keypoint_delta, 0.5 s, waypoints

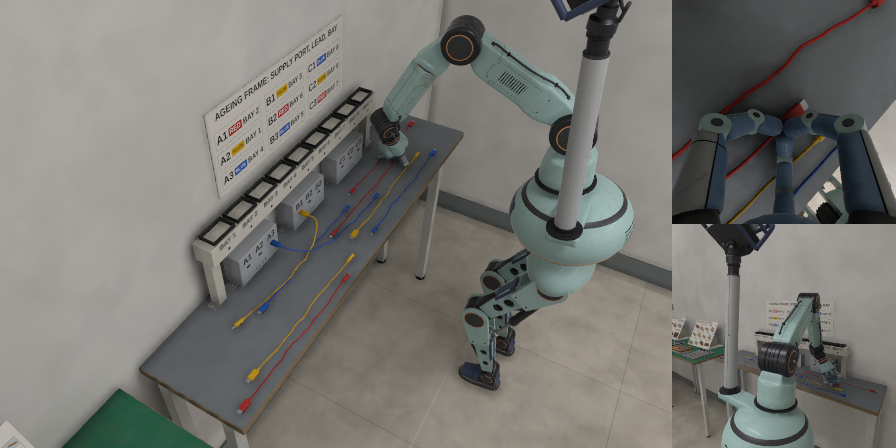R 214 1171 1564, 26 85 46, 96 -26 -7, 4, tips 0 -11 132, 7 4 130, -8 6 131. Base. Camera 1178, 0 69 72, 100 0 0

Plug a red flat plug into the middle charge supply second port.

R500479500505499500496502501t500505498i495497497m506496496 B500500500
